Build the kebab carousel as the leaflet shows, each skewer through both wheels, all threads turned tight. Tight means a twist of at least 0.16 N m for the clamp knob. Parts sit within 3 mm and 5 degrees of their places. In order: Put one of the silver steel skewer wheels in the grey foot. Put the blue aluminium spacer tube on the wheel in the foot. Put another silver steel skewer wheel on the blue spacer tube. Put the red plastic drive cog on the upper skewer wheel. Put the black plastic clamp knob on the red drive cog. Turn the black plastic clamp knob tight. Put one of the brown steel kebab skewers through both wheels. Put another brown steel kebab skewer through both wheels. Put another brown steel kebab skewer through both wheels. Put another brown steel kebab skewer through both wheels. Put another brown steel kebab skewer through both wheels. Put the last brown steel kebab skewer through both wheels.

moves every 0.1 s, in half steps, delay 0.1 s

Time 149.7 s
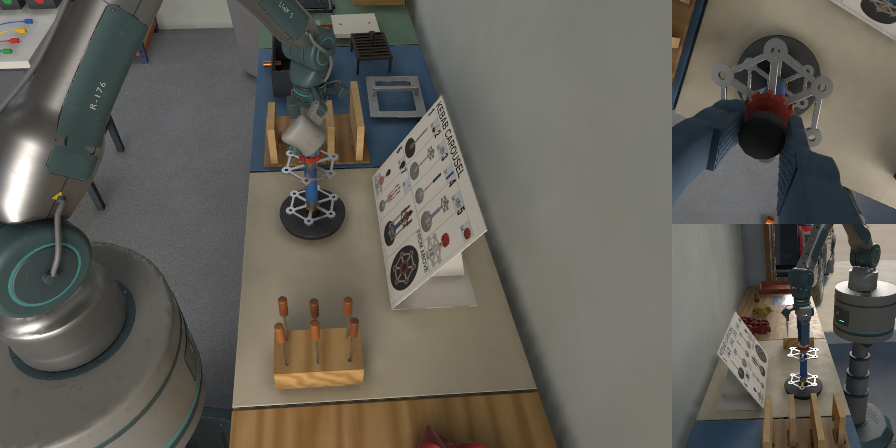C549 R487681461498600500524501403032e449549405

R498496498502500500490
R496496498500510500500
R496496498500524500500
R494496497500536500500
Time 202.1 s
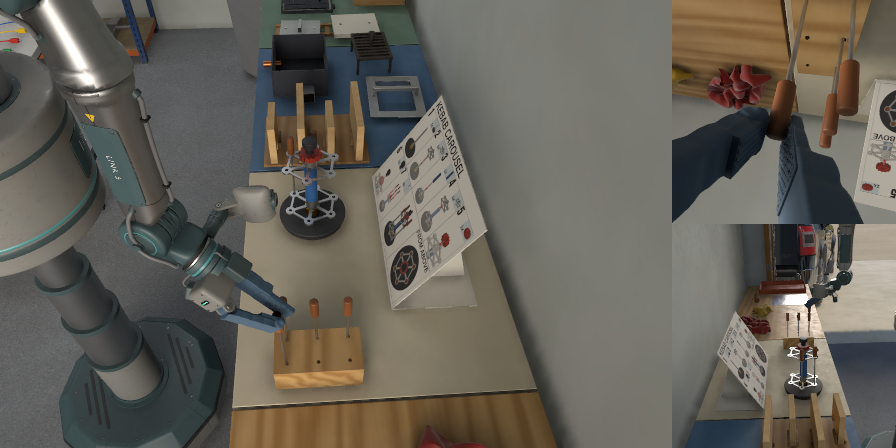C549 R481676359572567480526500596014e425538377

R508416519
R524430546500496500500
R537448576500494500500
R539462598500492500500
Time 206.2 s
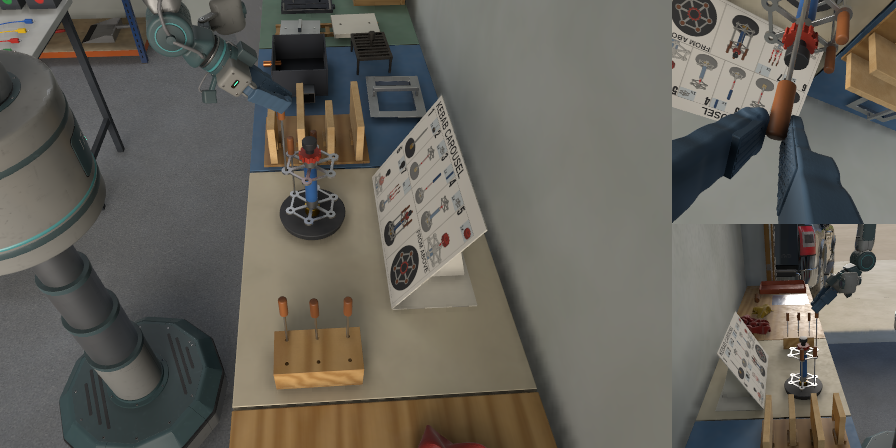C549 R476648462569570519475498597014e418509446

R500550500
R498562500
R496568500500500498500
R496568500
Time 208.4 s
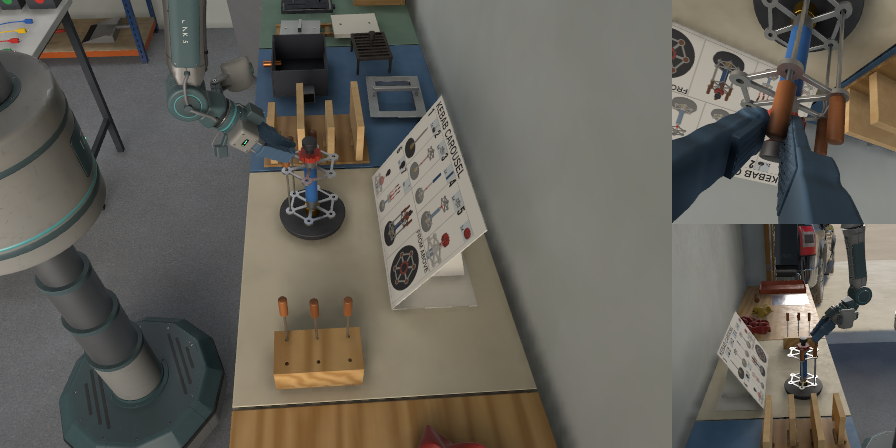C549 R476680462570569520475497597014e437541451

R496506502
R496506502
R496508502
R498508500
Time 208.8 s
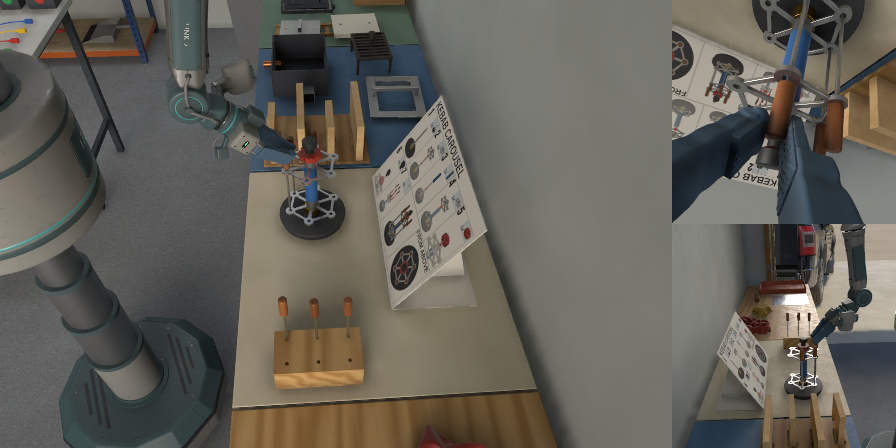C549 R476682462570569519475498597014e438543452

R498506500
hold
hold
R496498500500500500514
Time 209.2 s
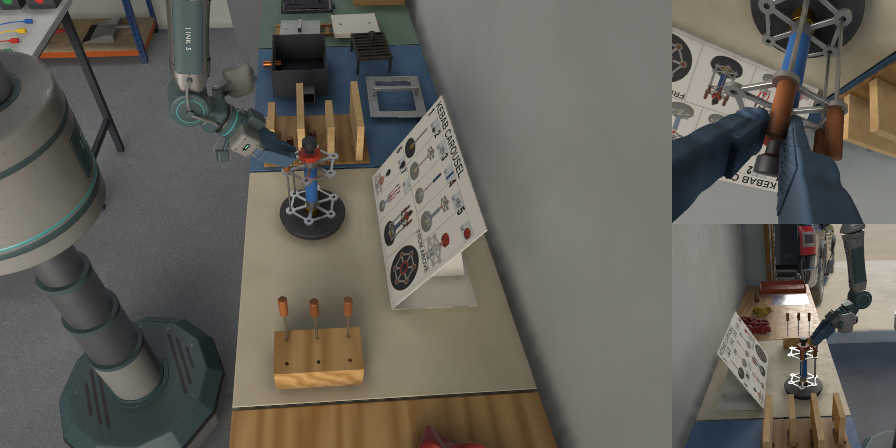C549 R476683462570569519475498597014e438544452

hold
hold
hold
R498498500
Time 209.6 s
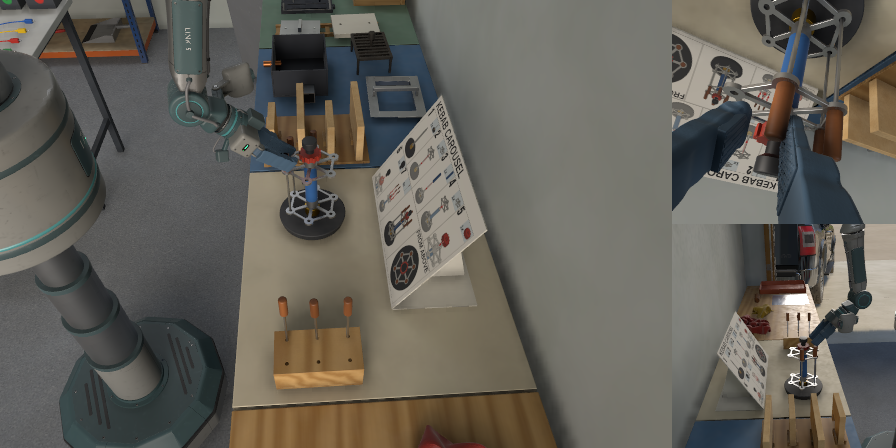C549 R476683462570569519475498597028e438544452

hold
hold
hold
R492488501
R482478502
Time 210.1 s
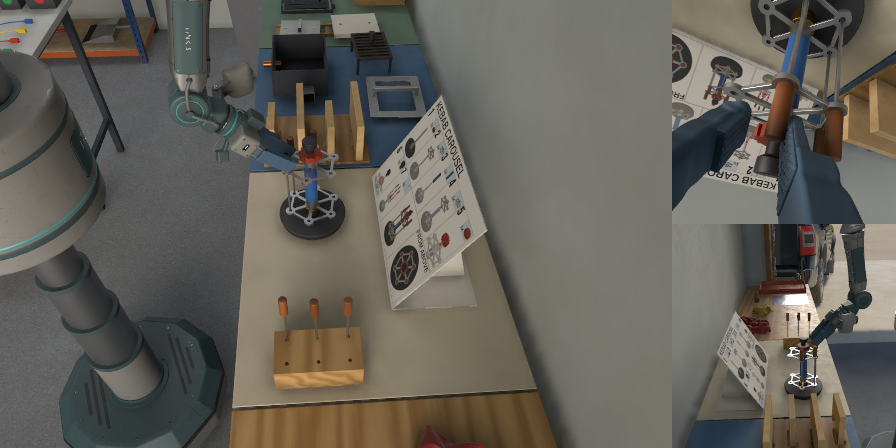C549 R476683462570569519475498597028e438543452

R470464499
R465456491
R470460471500504500500
R482474450498506500500
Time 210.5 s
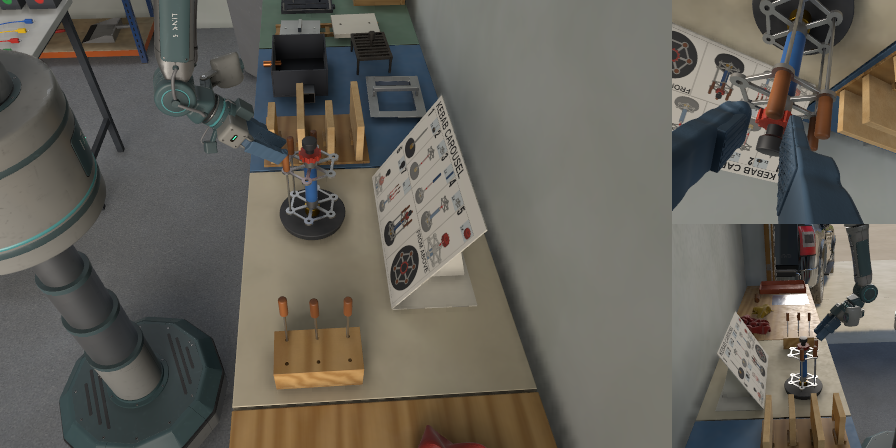C549 R470675460570569519476498597028e435536451

R493486425498508500500
R497490403498508500500
R498490389500508500500
R498492387500510500500
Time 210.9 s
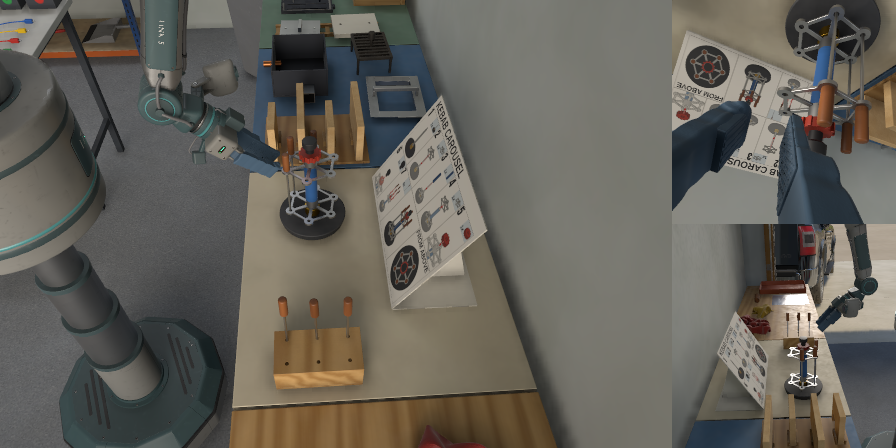C549 R469673442570570514481499598028e437534433

R500494388498510502500
R500494392498510502500
R500494392498510500500
R498496391498510500500
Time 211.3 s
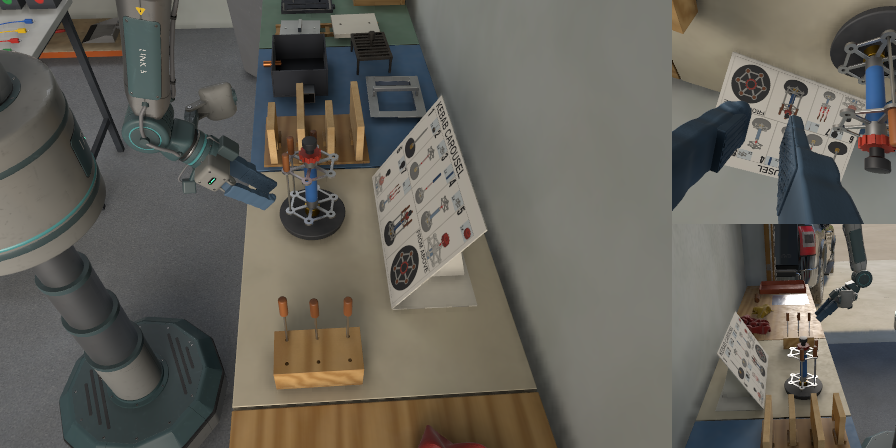C549 R469672419571570509488500599028e436533411

R498496389498510502500
R498496389498512502500
R498496389496514502500
R498498391496514502500
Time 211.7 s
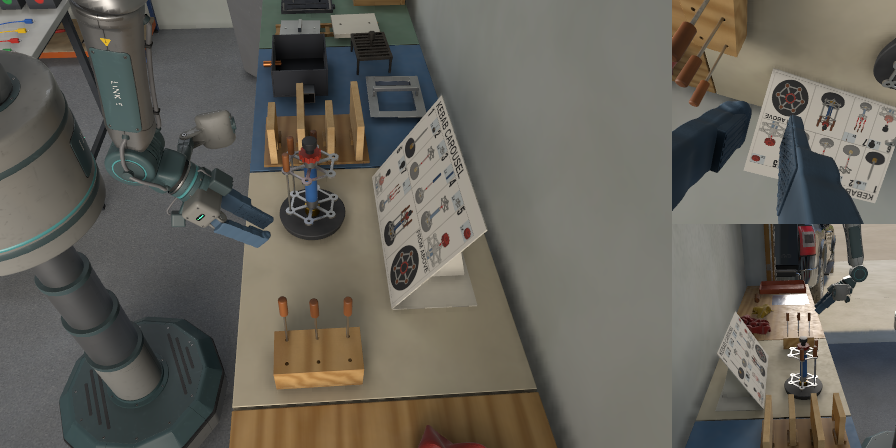C549 R469672395571571502496501600028e429532391

R497498397498516502500
R498502407498516502500
R500508432498514502500
R502512458498512502500
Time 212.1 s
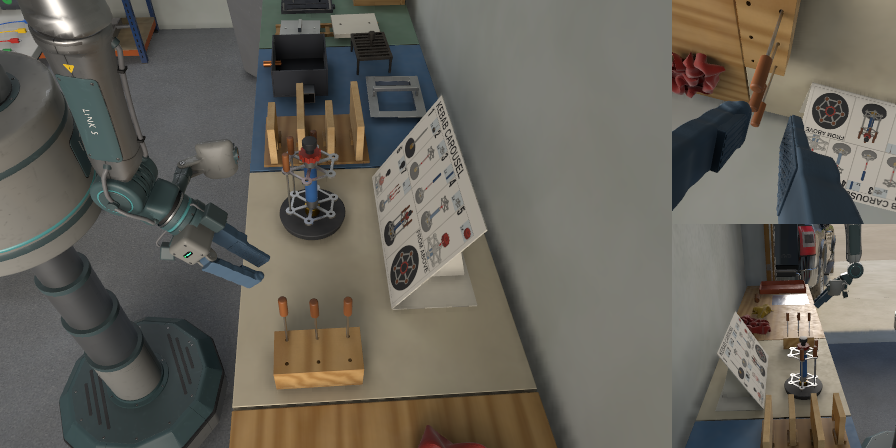C549 R470673376569572495506502600028e424532380

R502508482
hold
hold
hold
hold
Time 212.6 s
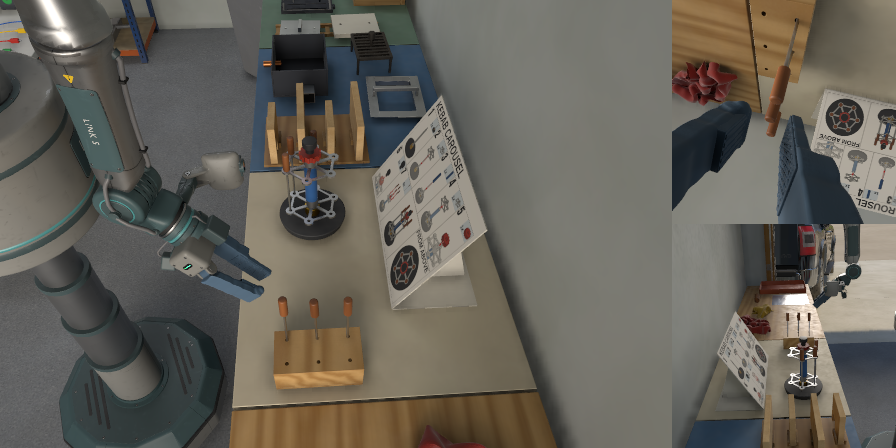C549 R470675374569572492509503600028e424533380

R508508501
R518520500
R530534499
R536540497
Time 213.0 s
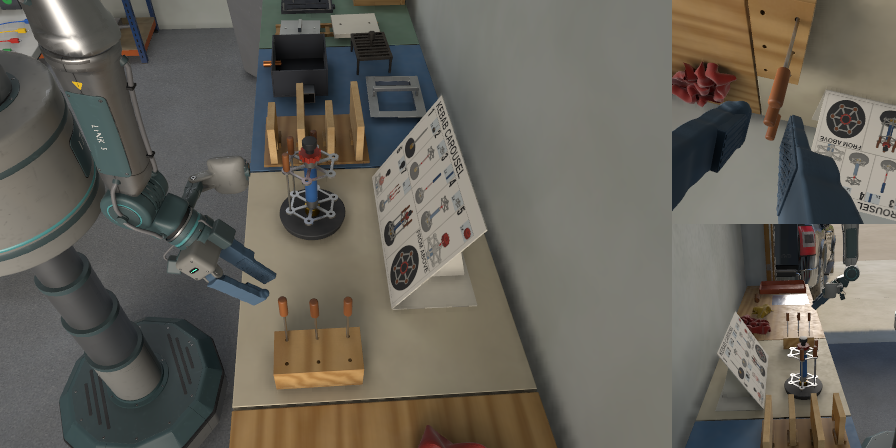C549 R474679373569572492509503600028e427537380

R532538497
R524530496498502500500
R516524495
R510518497500500500500
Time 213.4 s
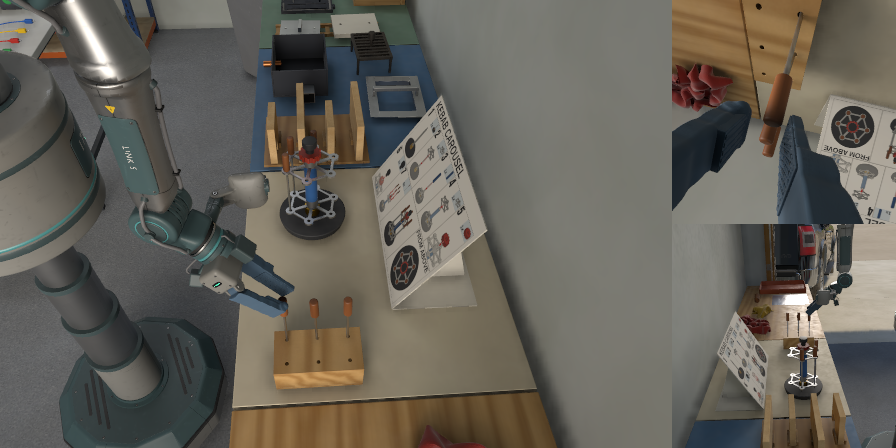C549 R481686372569572491510503599028e430545381

R504510498
hold
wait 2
R498496502500500500472
hold
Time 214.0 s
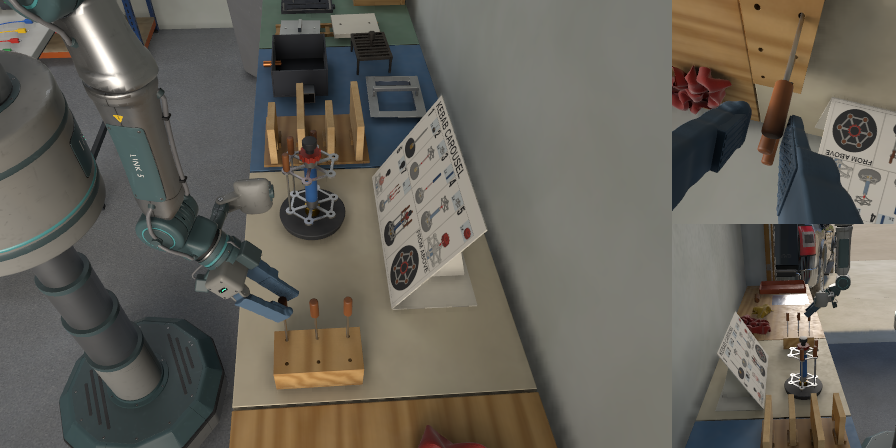C549 R481688372569572491509503600028e431547381

hold
hold
hold
hold
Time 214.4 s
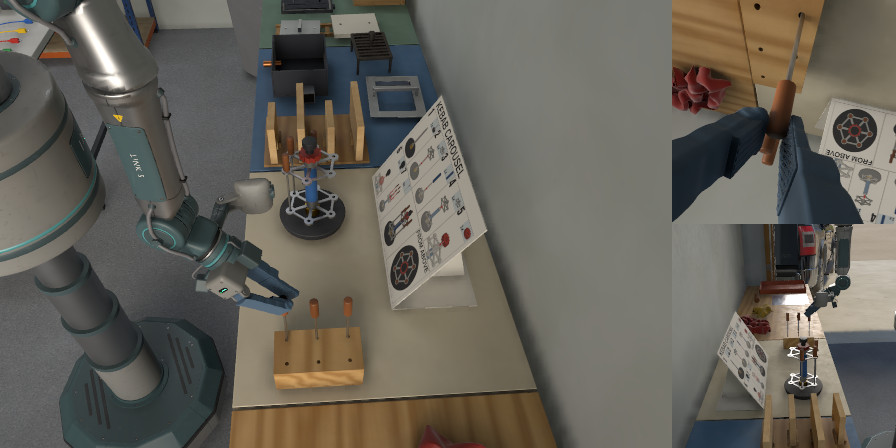C549 R482688372569572492509503600014e431546381

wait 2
R498476504
R498454504
R497428506
R495416506
R499412510500498500500
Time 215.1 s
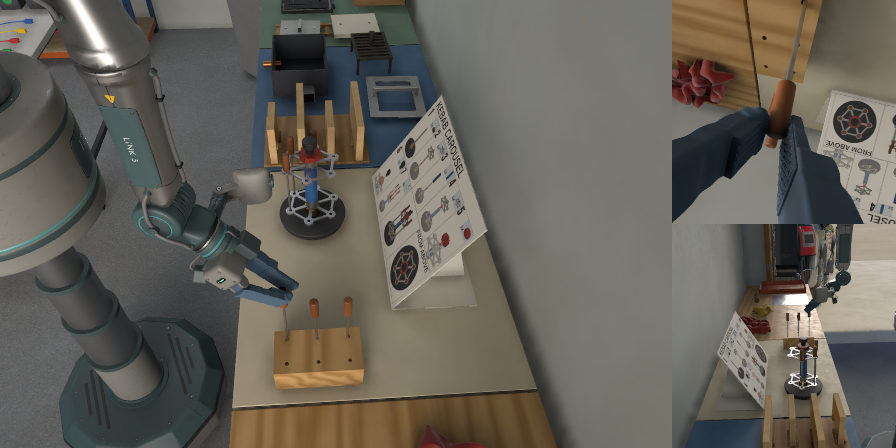C549 R482678373569572491509503600014e427534384

R502416522500496500500
R509428551500494498500
R515440582500490500500
R519454602502490500500
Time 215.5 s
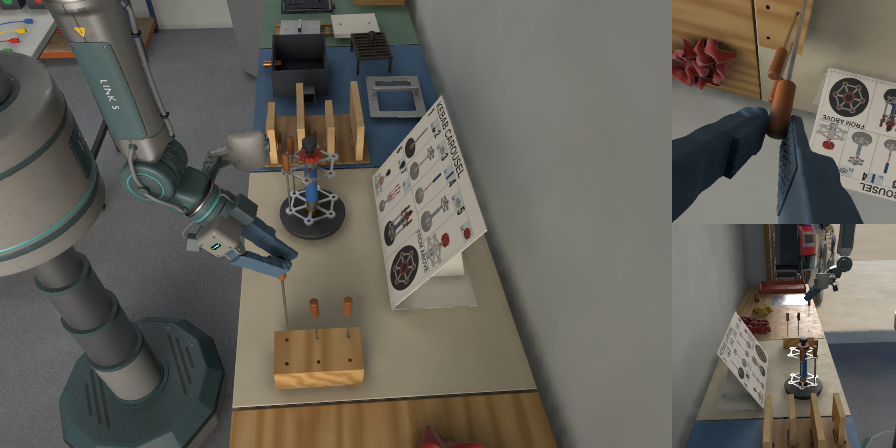C549 R483662380569572494506503600014e423521393

R520462608502490500500
R518466610502490498500
R520466608502488498500
R520468608502488498500
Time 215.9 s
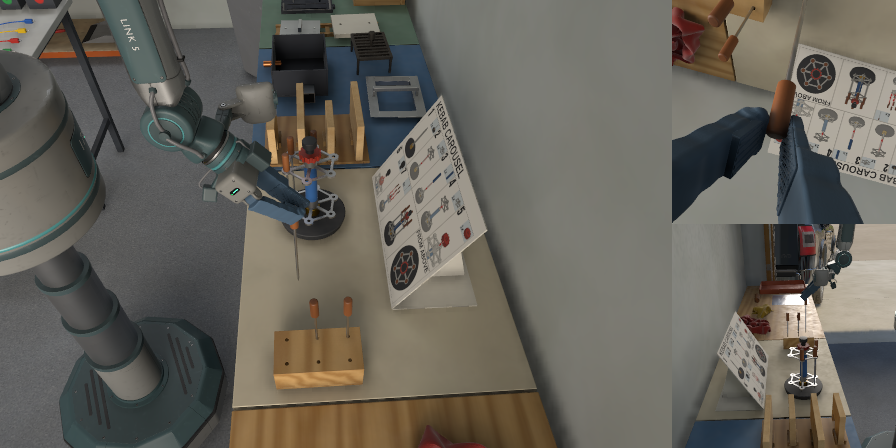C549 R488655402569572499499502600014e423514410

R520468610502490500500
R520466610500490500500
R518466610500490500500
R518464608502490498500
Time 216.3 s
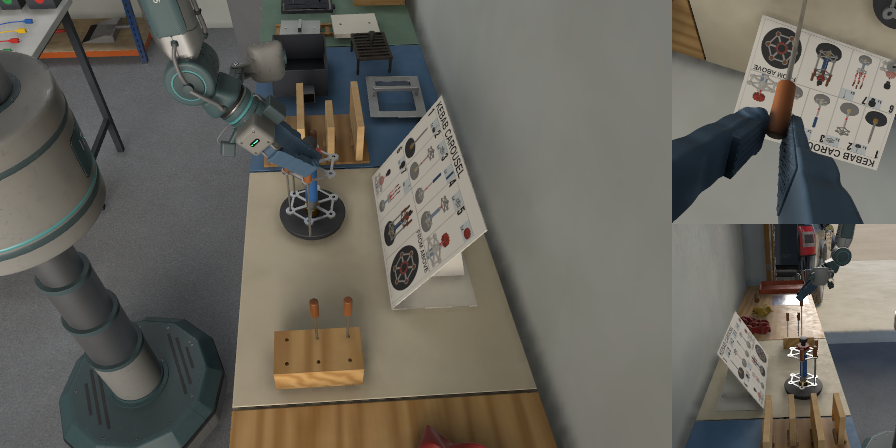C549 R493648425569572504492502600014e421510425

R520464608502490498500
R520464608502488500500
R520464610502488500500
R520464610502490500500
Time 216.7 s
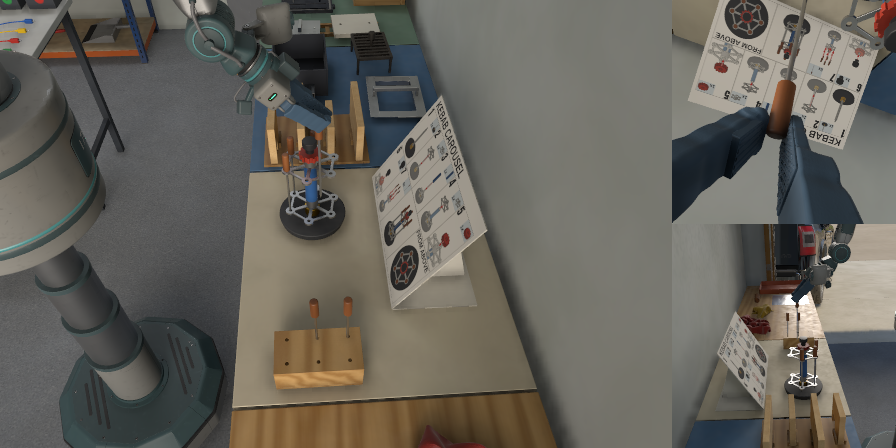C549 R497642447568572509485501599014e417506438

R518470608502490500500
R517484602502488500500
R514500590502488500500
R511516559502492498500
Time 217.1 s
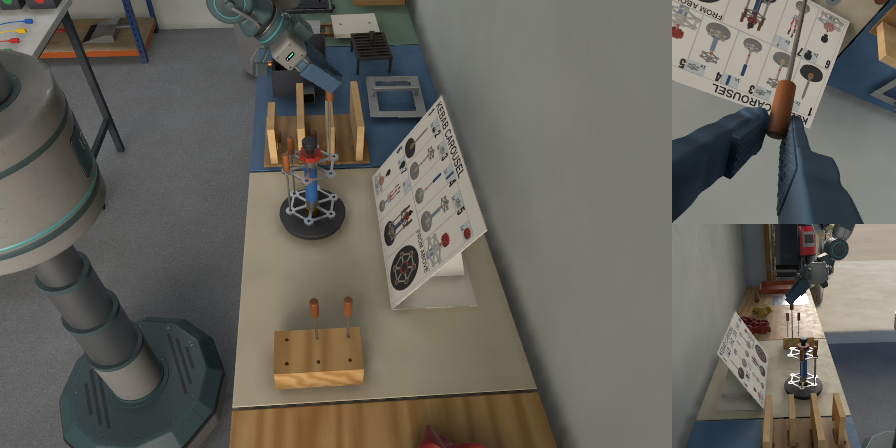C549 R502638469567573515478500598014e416507448

R503526528502494498500
R499520506
hold
R496496498
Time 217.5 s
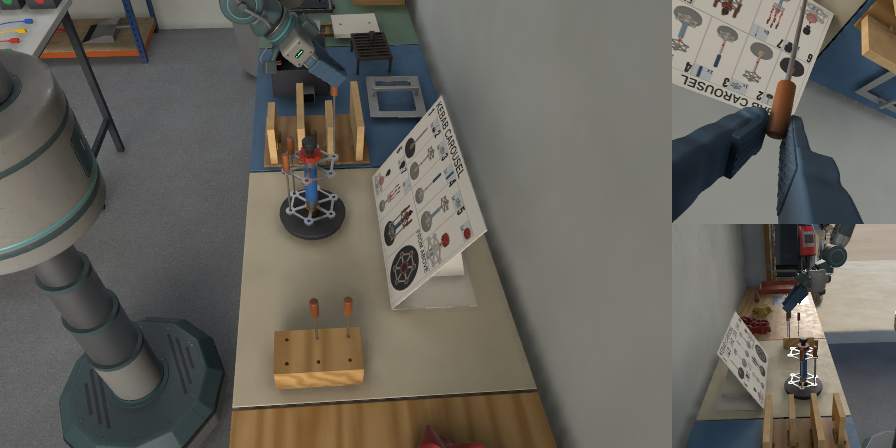C549 R503642475567572518475500597014e418510450

hold
hold
hold
R498498498
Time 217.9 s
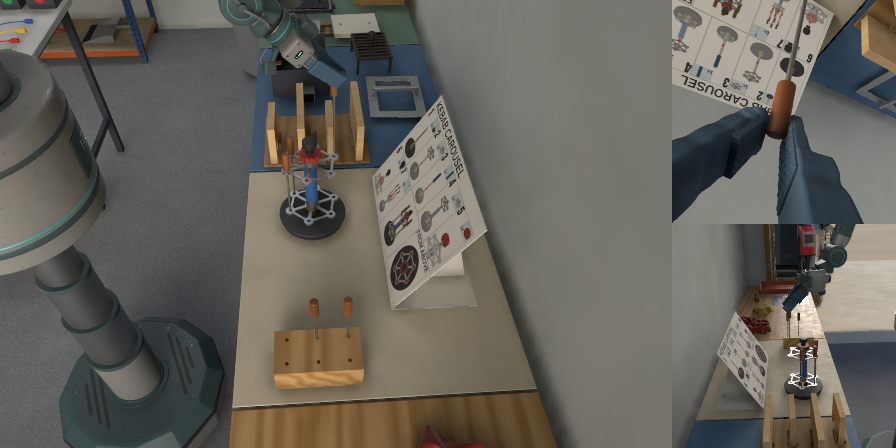C549 R503642475567572518475500597014e418510450

R497500494504500500500
R495502491
R497506494
R498508498
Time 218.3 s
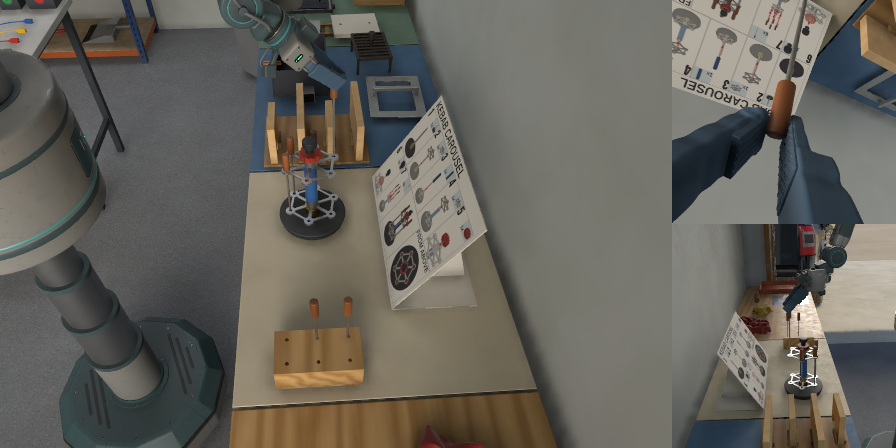C549 R503643474567572519475498597014e419511449

R498508500
R498508502
R496508500
R496508500
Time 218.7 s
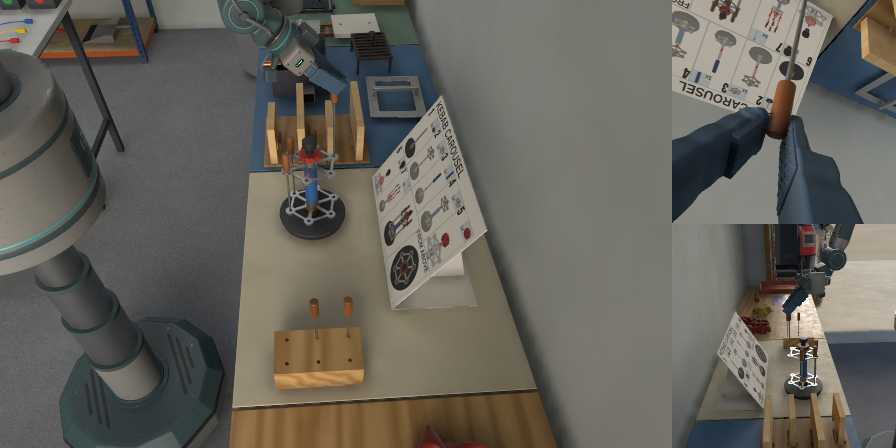C549 R503645474567572519475498597014e420512450

R496508500
R498506500
hold
hold
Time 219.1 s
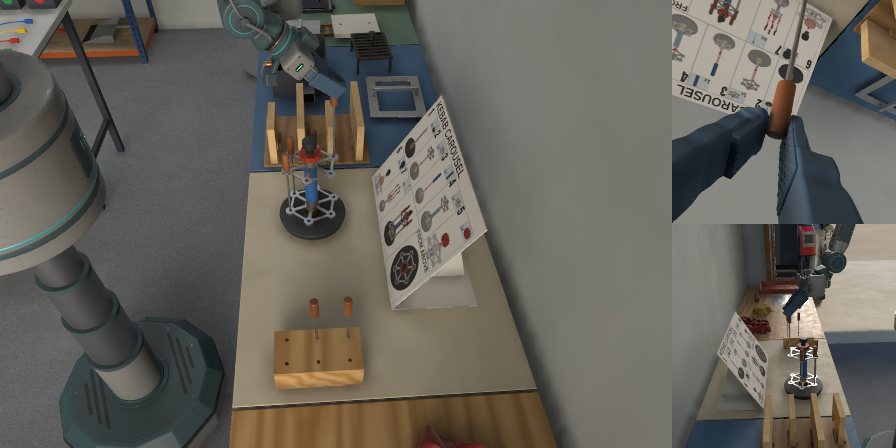C549 R503647474567572519475498597014e421514450

hold
R496512500
R496530500
R496550500
R496562500
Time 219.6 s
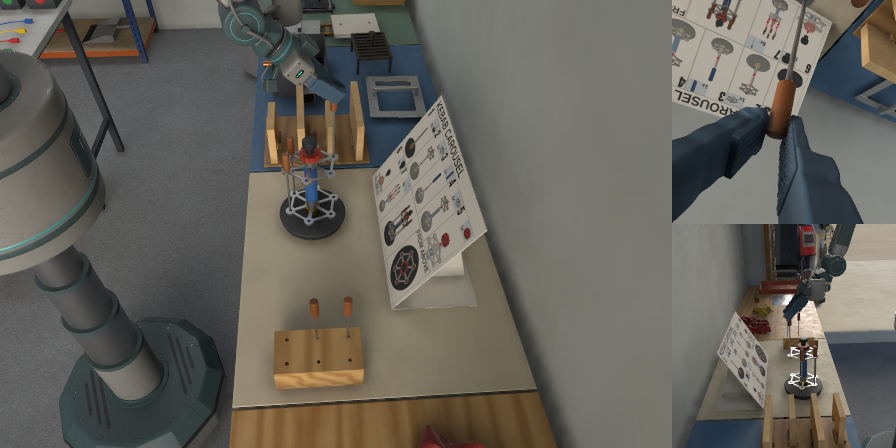C549 R503653474567572519475498597014e425518451

R496568500502500500500
R496570500
R496568500
R496562500
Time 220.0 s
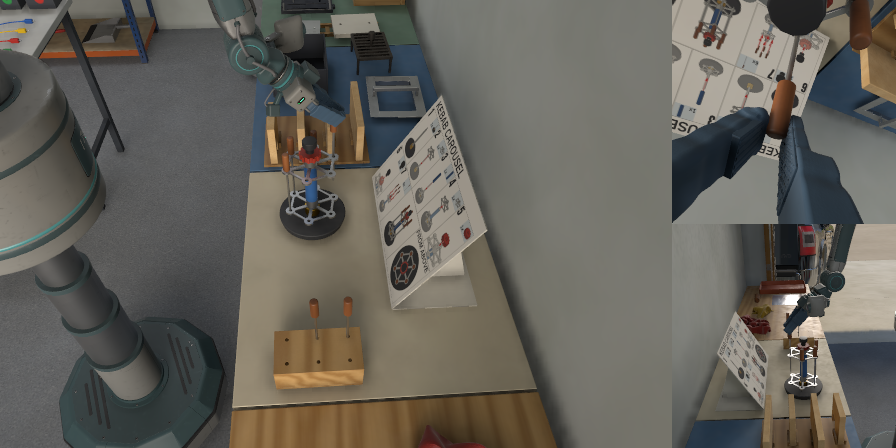C549 R503668474566572520474497597014e432530453

R496548500
R496532500
R496514500
hold
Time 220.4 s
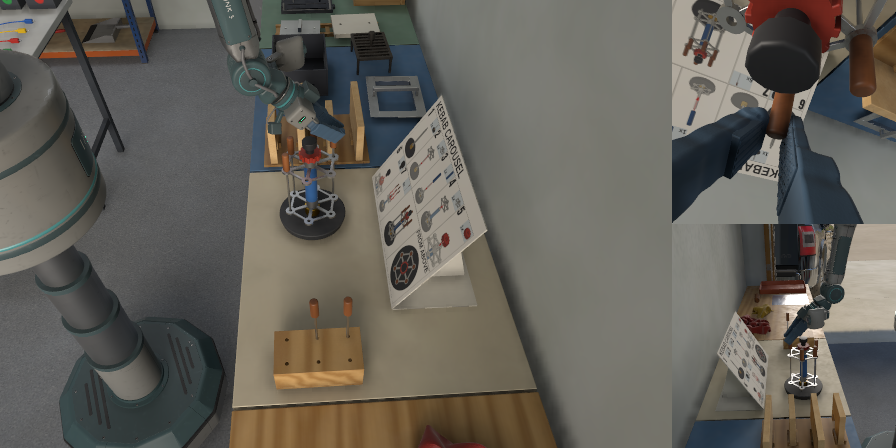C549 R502676474567572520475497597014e435538454

hold
hold
R498500500
R500504500
R498506500
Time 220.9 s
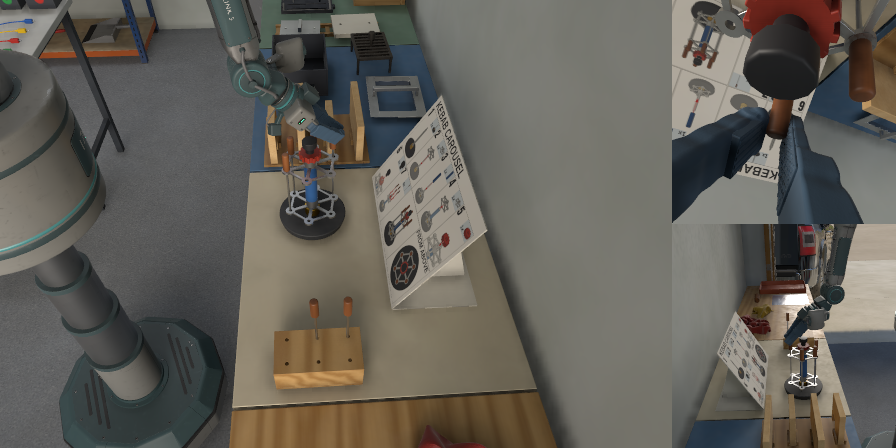C549 R503677474566572520475497597014e435538454

R498506500
R498508500
R498508500
R496506500
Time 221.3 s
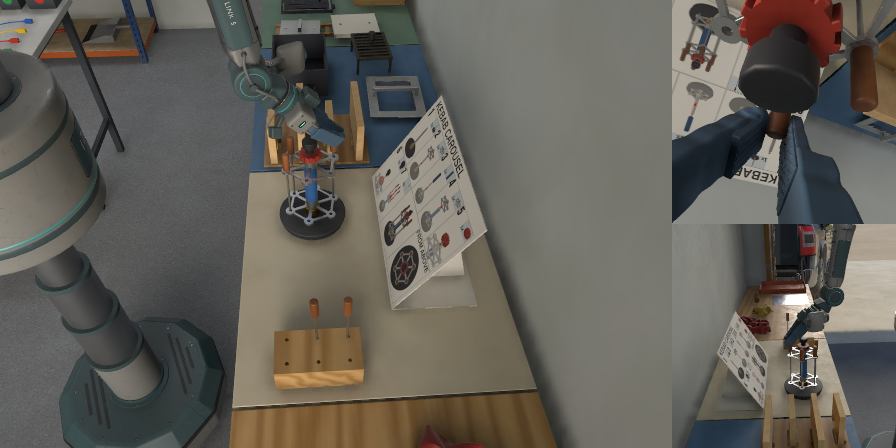C549 R503679474566572520475497597014e436540454

R496506500498500500500
R496506500
R498506502
R498506502
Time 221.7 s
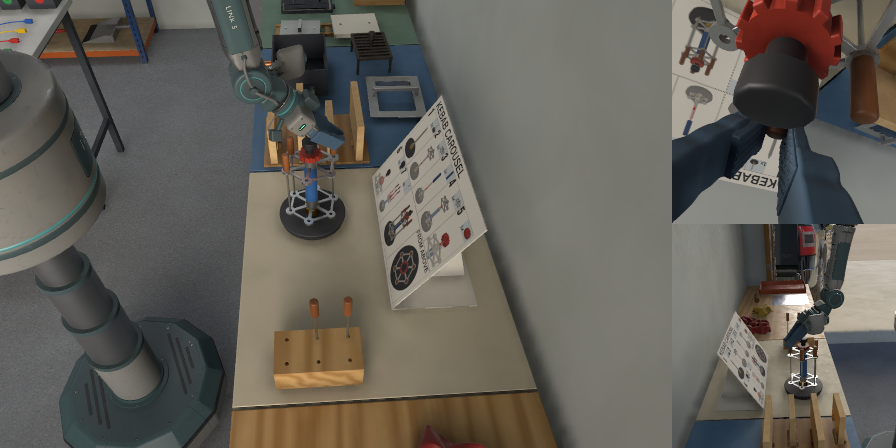C549 R503681474567572519475498597014e437542454

R496508500
R496508500
R496508500
hold
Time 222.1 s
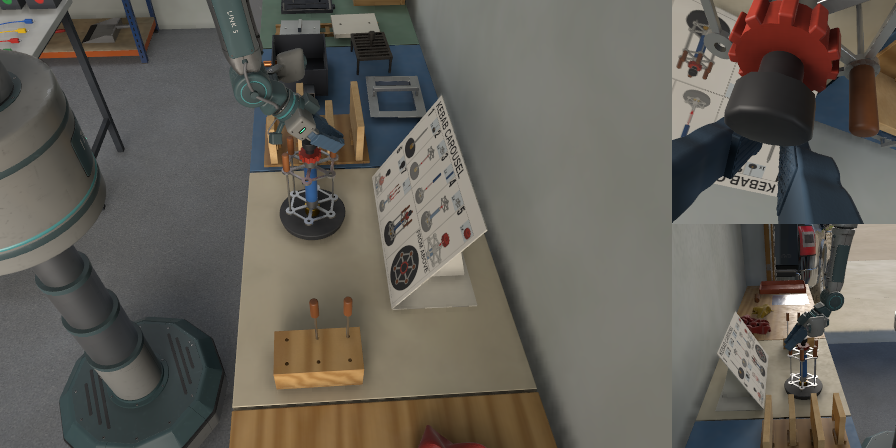C549 R502683474566572519475498597014e437544455

hold
R498498500
hold
R498498500500500500514
hold
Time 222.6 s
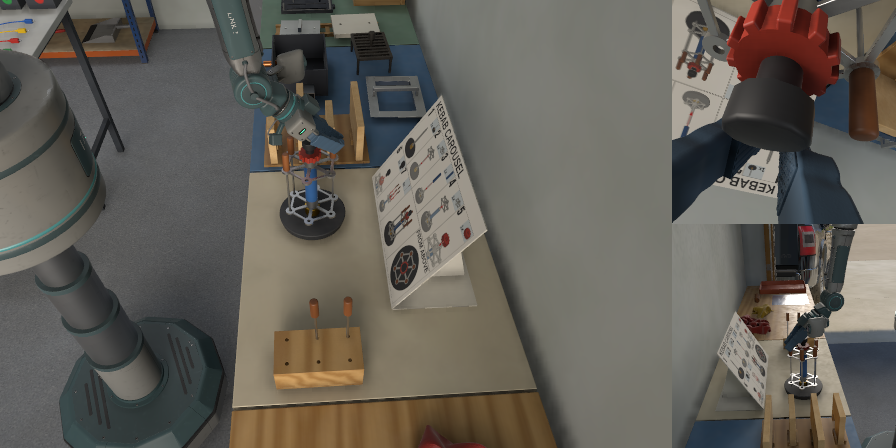C549 R502683474566572519475498597014e437544455

hold
hold
hold
hold
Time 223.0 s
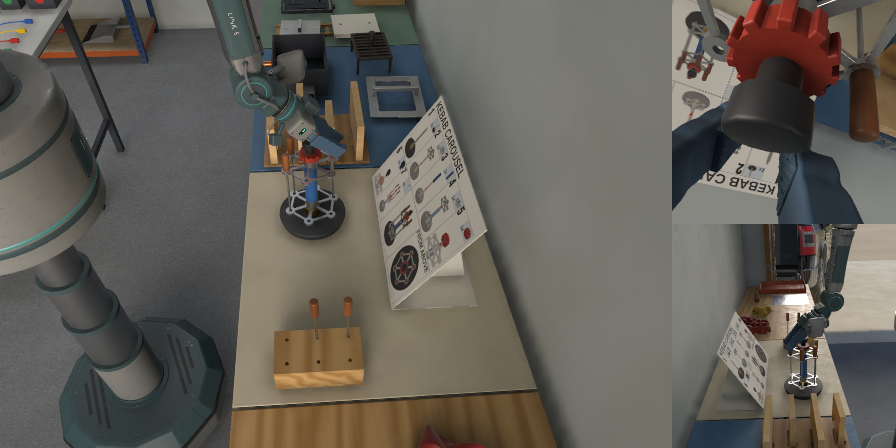C549 R502683474566572519475498597028e438544455

R492486501
R482474502
R470460499
R465452489
R481450468
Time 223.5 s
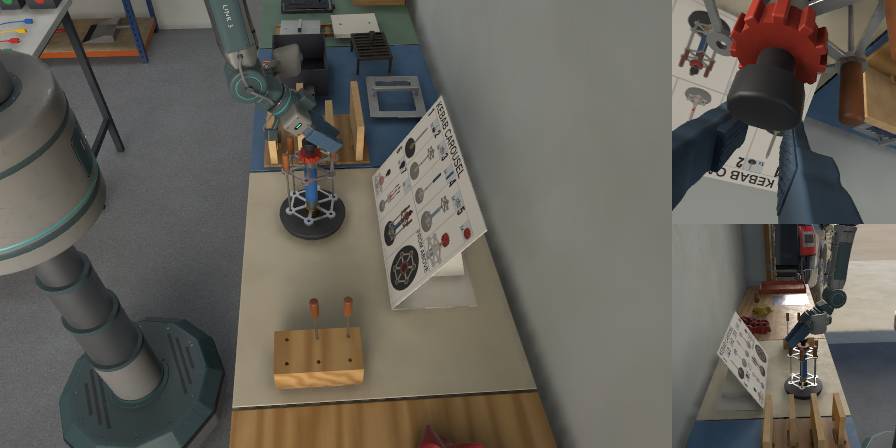C549 R499678474567572519474498597028e435537454

R501458446
R514472417500502498500
R513486397
R502498388500504498500
